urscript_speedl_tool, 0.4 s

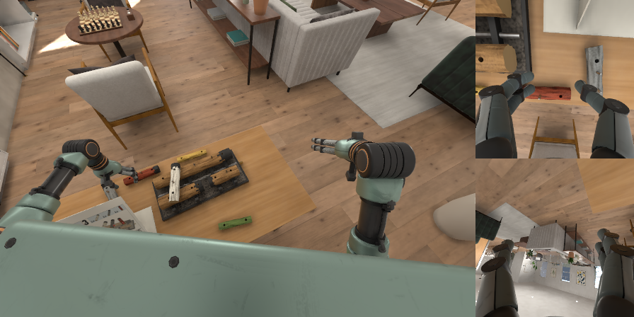R 324 468 324, 19 72 66, -98 16 11, 126, tips 0 -75 146, 12 74 147, -12 74 147. L -488 719 294, 8 99 -7, -90 4 -43, 63, tips 0 41 145, 12 -40 147, -12 -39 147. Base. Camera 847, 0 87 50, 100 0 0

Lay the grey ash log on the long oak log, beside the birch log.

speedl(in_tool([0.000, 0.001, -0.001, 0.00, 0.00, 0.00]), a=5) # right
rq_move(0) # right
set_thumb([0.000, 0.000, 0.000]) # right
set_index([0.000, 0.000, 0.000]) # right
set_middle([0.000, 0.000, 0.000]) # right
speedl(in_tool([-0.049, 0.227, 0.036, -0.04, -0.19, -0.51]), a=5) # left
rq_move(127) # left
set_thumb([0.000, 0.000, 0.000]) # left
set_index([0.000, 0.000, 0.000]) # left
set_middle([0.000, 0.000, 0.000]) # left
set_base([0.000, 0.000, 0.000])
